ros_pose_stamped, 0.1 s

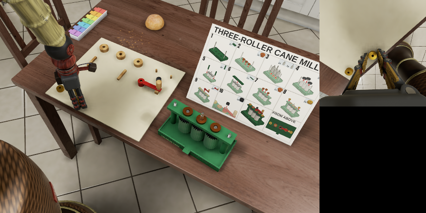R 369 324 32, 0 0 -100, -15 -99 0, 32. Camera 356 -373 898, 26 51 -82, 90 -44 1
pose: {position: {x: 0.3689, y: 0.3235, z: 0.0317}, orientation: {x: -0.997, y: 0.074, z: 0.000, w: 0.002}}
gripper: {position: 0.0317}

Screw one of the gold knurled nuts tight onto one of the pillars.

pose: {position: {x: 0.3692, y: 0.3237, z: 0.0316}, orientation: {x: -0.997, y: 0.074, z: 0.000, w: 0.001}}
gripper: {position: 0.0180}
